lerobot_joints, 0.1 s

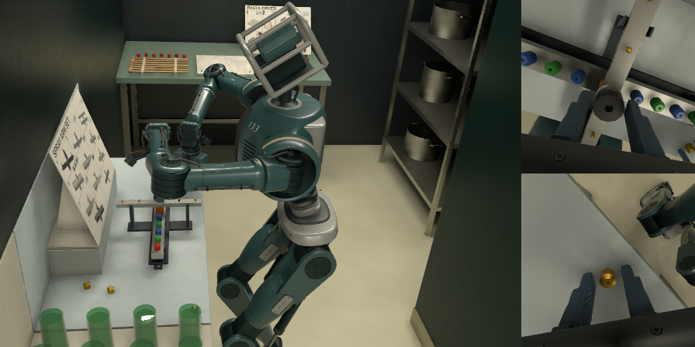R joints 85 66 -110 136 71 -75 12, 294 -234 15, 0 0 -100, -87 49 0, 31. L joints 96 18 -95 105 94 -85 -86, 391 10 124, 1 0 -100, 14 -99 0, 41. Torso joints 372. Base. Camera 311 1460 1043, -13 -86 -50, -99 12 6
{"right_j1.pos": 84.7, "right_j2.pos": 65.7, "right_j3.pos": -109.6, "right_j4.pos": 135.9, "right_j5.pos": 70.6, "right_j6.pos": -75.0, "right_j7.pos": 12.4, "right_grip.pos": 29, "left_j1.pos": 95.7, "left_j2.pos": 18.3, "left_j3.pos": -95.3, "left_j4.pos": 104.7, "left_j5.pos": 93.9, "left_j6.pos": -85.2, "left_j7.pos": -85.9, "left_grip.pos": 37, "t1.pos": 372.5, "forward.pos": 0.0, "left.pos": 0.0, "turn_left.pos": 0.0}

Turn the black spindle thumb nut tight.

{"right_j1.pos": 85.4, "right_j2.pos": 66.0, "right_j3.pos": -109.2, "right_j4.pos": 136.3, "right_j5.pos": 71.5, "right_j6.pos": -75.6, "right_j7.pos": 12.3, "right_grip.pos": 29, "left_j1.pos": 97.9, "left_j2.pos": 18.0, "left_j3.pos": -96.7, "left_j4.pos": 104.5, "left_j5.pos": 96.1, "left_j6.pos": -84.1, "left_j7.pos": -56.7, "left_grip.pos": 37, "t1.pos": 367.3, "forward.pos": -0.2, "left.pos": 0.0, "turn_left.pos": 0.0}
